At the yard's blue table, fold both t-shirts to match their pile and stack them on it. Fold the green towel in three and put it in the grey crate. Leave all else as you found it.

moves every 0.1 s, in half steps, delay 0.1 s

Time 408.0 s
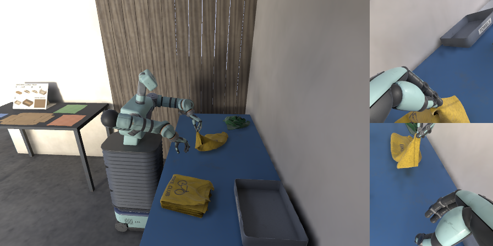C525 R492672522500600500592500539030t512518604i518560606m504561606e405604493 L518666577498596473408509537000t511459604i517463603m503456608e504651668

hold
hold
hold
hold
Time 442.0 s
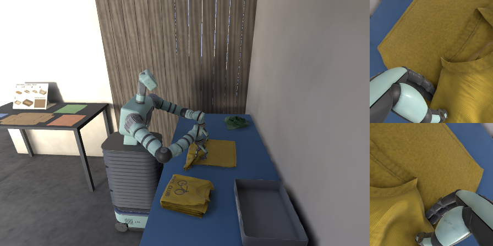C525 R521707556459591509589542481026t513520604i518559605m503559605e466666504 L528707613459591509411458518026t513480604i517442605m504441605e497674680

Rt500505500i500497500m500495500 Lt500495500i500504500m500505500
hold
Rt500504500i500497500m500495500 Lt500496500i501504500m500505500
Rt500504500i500497500m500495500 Lt500496500i501504500m500505500
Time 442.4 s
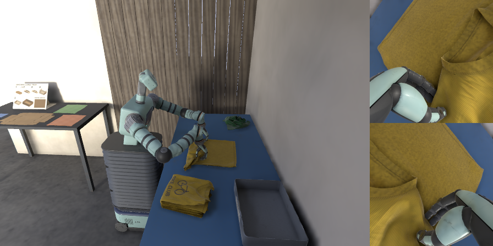C525 R521707556459591509589542481019t513524604i518556605m503554605e466666504 L528707613459591509411458518018t513476604i517445605m504446605e497674680

Rt500504500i500497500m500495500 Lt500496500i500504500m500505500
Rt500504500i500497500m500495500 Lt500496500i500504500m500505500
Rt500504500i500496500m500495500 Lt500496500i500504500m500505500
Rt500504500m500495500 Lt500496500i500504500m500505500
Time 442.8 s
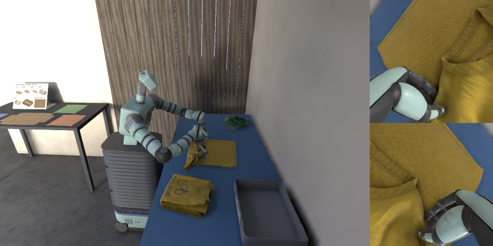C525 R521707556459591509589542481010t513528604i518553605m503549605e466666504 L528707613459591509411458518009t513472604i518449605m504451605e497674680

Rt500504500i500496500m500495500 Lt500496500i500504500m500505500
Rt500505500i500496500m500494500 Lt499495500i500505500m500505500
Rt500505500i500496500m500494500 Lt499495500i500505500m500505500
Rt500505500i500496501m500494500 Lt500495500i500505500m500505500
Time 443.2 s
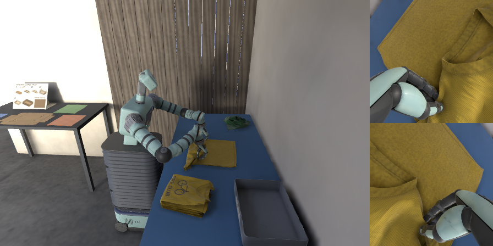C525 R521707556459591509589542481001t513533605i518549605m503543606e466666504 L528707613459591509411458518000t513467605i518454605m504457606e497674680

Rt500506500i500496500 Lt500494499i500506499m500505499
Rt500508499i500494500 Lt500492499i500507498
Rt500504499i500492499 Lt500495499i500504499m500503499
Lt501482494i498511496m501506497
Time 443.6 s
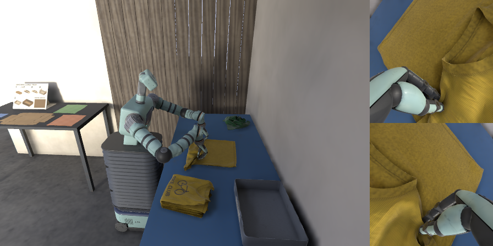C525 R521707556459591509589542481000t513533606i518546606m503542608e466666504 L528707613459591509411458518000t513468606i519456606m503459606e497674680

Rt500512497m501494497 Lt503469485i497519491m501511494
Rt502528490i498486494m501490494 Lt505459476i496527485m502515491
Rt504540480i497478488m502486491
Rt505544474i496474485m501484489
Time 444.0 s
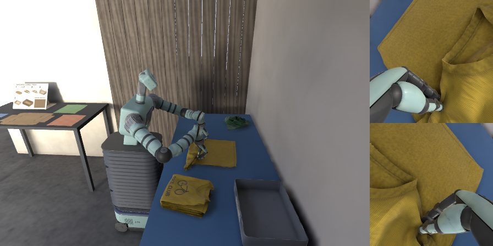C525 R521707556459591509589542481000t515534606i520545606m505541607e466666504 L528707613459591509411458518000t513467606i518456606m504462605e497674680

Rt504543475 Lt505459476
Ri496473485m501490493
hold
hold
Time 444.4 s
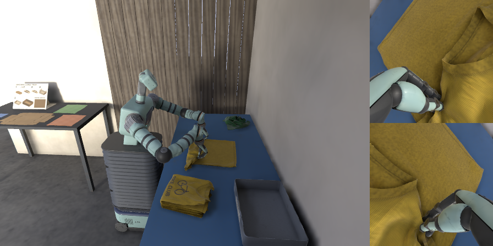C525 R521707556459591509589542481000t514536605i519546606m504534603e466666504 L528707613459591509411458518000t513466606i518456606m503464605e497674680

hold
hold
hold
Rt505540476m500496498
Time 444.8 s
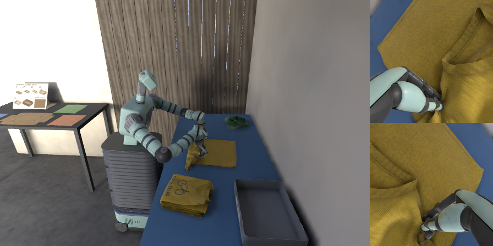C525 R521707556459591509589542481000t514538605i519547607m505529600e466666504 L528707613459591509411458518000t513466606i518456606m503464605e497674680

Rm500498499
Rt507535478
Rt508530480
Rt507523484i497480488
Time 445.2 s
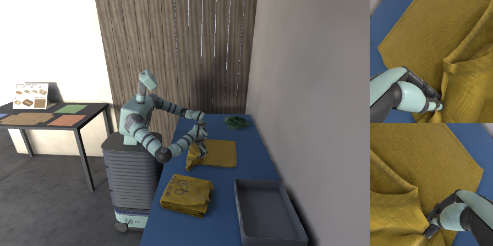C525 R521707556459591509589542481000t511552600i518539604m504531601e466666504 L528707613459591509411458518000t513466606i518456606m503464605e497674680

Rt507521485
hold
hold
hold
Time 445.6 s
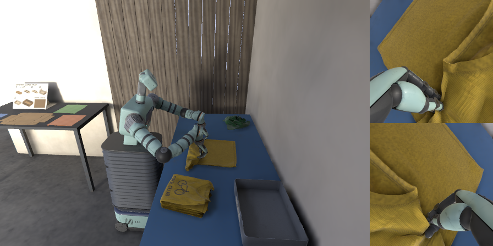C525 R521707556459591509589542481000t511553599i518538603m504531601e466666504 L528707613459591509411458518000t513466606i518456606m503464605e497674680

R496490501 L495490503
R491482502 L491482504499500502500
R487472503501500502500 L486474505
R482468505 L484470504501500502500
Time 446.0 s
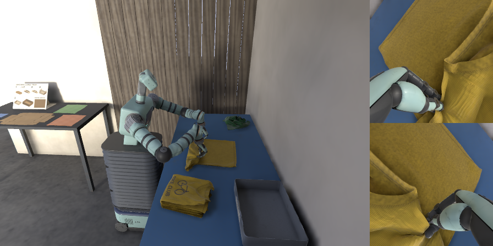C525 R520705557458591509589543481000t511553599i518538603m504531601e466665503 L527705613459591509411458518000t513466606i518456606m503464605e497673681

R482468505501500504500 L484468504501500504500
R484468504 L486468505
R489472503e504490501 L489474503499500502500e504488499
R491480502499500502500 L491480502e503494497
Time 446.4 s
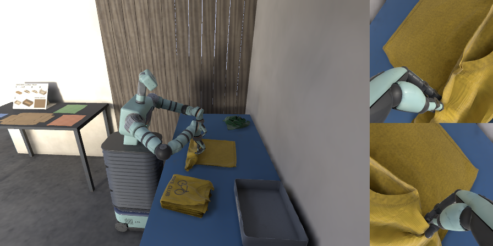C525 R517698557456589509588545482000t511553599i518538603m504531601e466660502 L524699614457590509412456518000t513466606i518456606m503464605e499668683

R493490502 L493488502499500502500e501498496
hold
hold
hold
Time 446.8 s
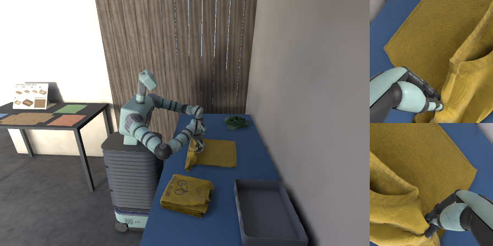C525 R516697557456589509587545481000t511553599i518538603m504531601e466659501 L524697614456589509413455518000t513466606i518456606m503464605e499667683

hold
hold
hold
R487486503499500502500 L491486502501500502500
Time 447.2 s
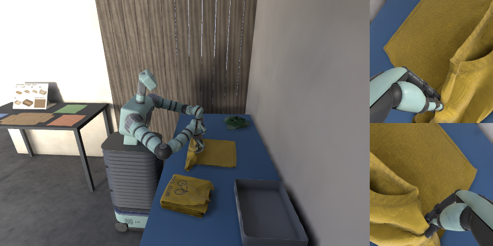C525 R516697557456589509587545482000t511553599i518538603m504531601e466659501 L524697614456589509413455518000t513466606i518456606m503464605e499667683

R476474506501500504500 L484476504501500504500
R464466509503500505500 L476468506501500504500
R456464509502500507500 L469466508502500507500
R452470510502500509500 L464468509502500509500
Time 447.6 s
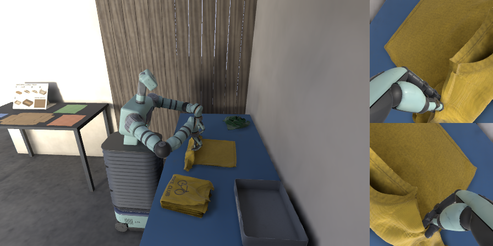C525 R510692559453588510586548482000t511553599i518538603m504531601e466655500 L520692615453588510414452518000t513466606i518456606m503464605e501663684

R451478512502500509500 L461478508502500509500
R449488511502500509500 L458488509502500509500
R449496511501500511500e493496494 L456496511501500511500e499498510
R447504511501500513500e493504494 L451504512501500513500
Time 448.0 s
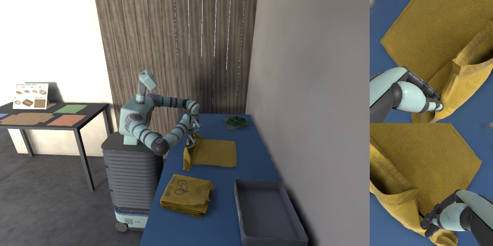C525 R499688561448584511583554483000t511553599i518538603m504531601e463649497 L511689617448584511417447517000t513466606i518456606m503464605e502656687

R447510512503500513500 L447512511503500513500
R447514512503500513500 L447516511503500513500
R447518511503500513500 L447518512503500513500
R450522509503500511500t502485505i500504502m499511504 L447522511503500511500
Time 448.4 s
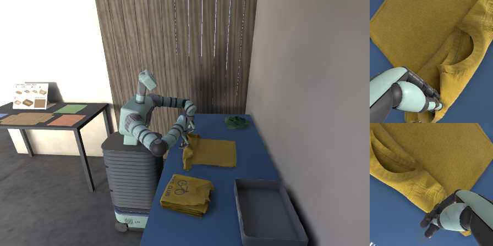C525 R487691563440579513577561484000t511553599i518538603m504531601e461649495 L499692619440579513423439516000t513465605i518456606m503464605e501657690

R454524510502500509500t501483504i500505502 L452524510502500509500e492526508
R456530511502500509500t501484504i501504501m498510503 L456530511502500509500e490534508
R458534509502500509500t500487504i500500499 L458536509502500509500e488536507
R461538508502500509500t500489505i501501499m498509503 L461538508500500508500e486536506
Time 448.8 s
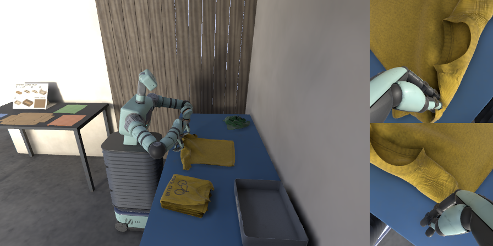C525 R478697565435575514573566485000t511550599i518541605m504533601e459652494 L490697621435575514427434515000t513464605i518456606m503463605e499662692

R464538509500500506500m498508503 L465536507500500506500e486536506
R473530507501500504500t500490505 L473530507501500504500e489532503
R482520504t499490505i501503501m498507503 L482522505501500502500e491524502
R491510502t499490504 L491510504
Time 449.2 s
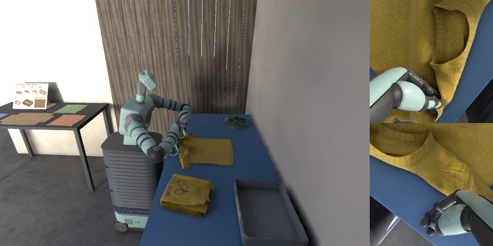C525 R471705567431571515570570485000t511549600i519539603m504535600e457659494 L483706623432572514430430514000t513462605i518456606m503464604e497669694

Ri501502501 L496500501
Ri501502501
Ri502502501
Rt498490503 L499498502
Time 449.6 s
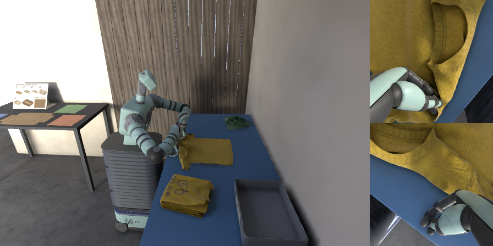C525 R470707567431571515569570485000t512549600i519540603m503537600e456660494 L482707623431571515430430514000t515462605i518456606m504466604e496670694

hold
Ri501502501
R500498500
Rm499505502
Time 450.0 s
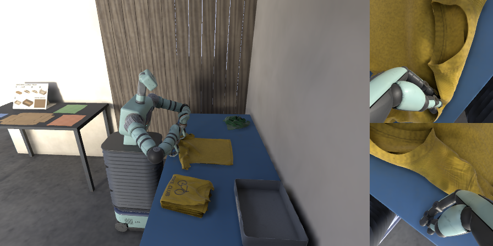C525 R470707567431571515569570485000t512547600i520540603m503537601e456660494 L482707623431571515430430514000t515462605i518456606m504466604e496670694

Rt497492503i501502501
Rm500504502
hold
hold
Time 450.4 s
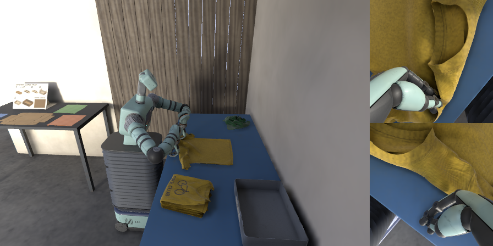C525 R470707567431571515569570485000t512547600i521540604m503538600e456660494 L482707623431571515430430514000t515462605i518456606m504466604e496670694

R508478502500498500500t496490504i501503502m499505502
R520458503499496498500t496481504i502510502m499513503
R536450506498494493500t496472504i501519502m498520503e525476513
R548450507498492491500t496472504i501521501m499520503
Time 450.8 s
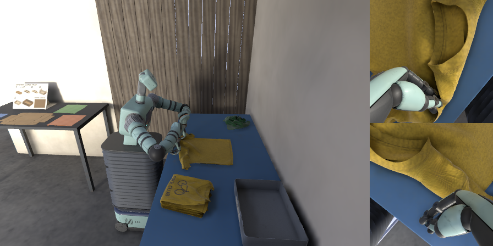C525 R474701567432572513571569486000t513543601i522545605m503541601e458657495 L482707623431571515430430514000t515462605i518456606m504466604e496670694

R560462508499492489500t498478502i500515500m500517502
R569478506498492485500t500490500i499507499m501509501
R575486508498492483500t501495500i498502499
R576490508498492483500t502499500m501501501e528518528
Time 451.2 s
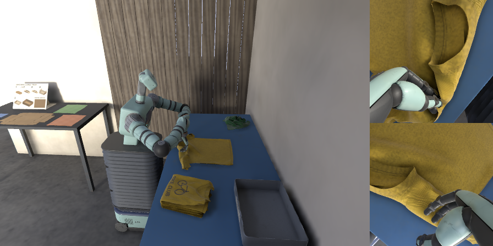C525 R488695568438578508578562490033t509517604i522562606m503562604e465653499 L482707623431571515430430514000t515462605i518456606m504466603e496670694

R569498504498494483500i498500500e520526526
R558508501498496485500i498500500e513528520
R546524500499496487500
R534538499499496489500t501500500i499499500
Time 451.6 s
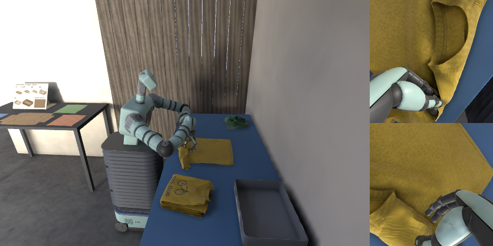C525 R502695569446584505583555493034t511516604i520563605m503562605e469657504 L482707623431571515430430514000t515462605i518456606m504467603e496670694

R513536499i499499500 Lm501507495
R495530503501500496500t502501500i499499500
R485520502t501501500
R481510503
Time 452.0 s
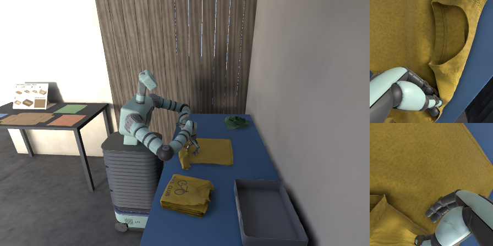C525 R506704568450586504586551494033t512516604i518562605m503562605e468664505 L482707623431571515430430514000t516461605i518455606m505472599e496670694

R479504502 Lm500501499
R479500502
R477498502
R475496501
